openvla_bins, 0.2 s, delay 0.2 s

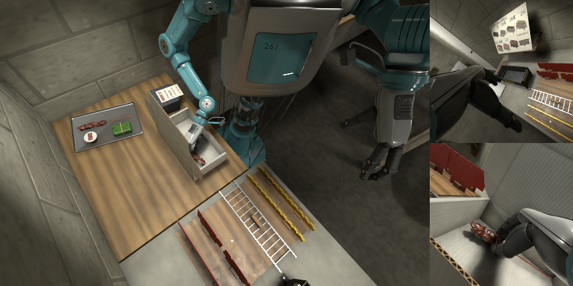R -100 45 958, -10 76 64, -61 46 -64, 19, tips 16 29 124, 21 64 125, 5 62 125. L 292 12 452, -7 48 87, -9 -87 48, 96, tips 15 12 123, 21 -106 124, 4 -106 125. Base. Camera 899, 6 -48 -87

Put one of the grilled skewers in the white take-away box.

128 128 129 128 128 128 12 128 128 128 128 128 128 128 128 128 128 128 128 128 128 128 255 128 128 128 128 128 128 128 128 128 128 128 128
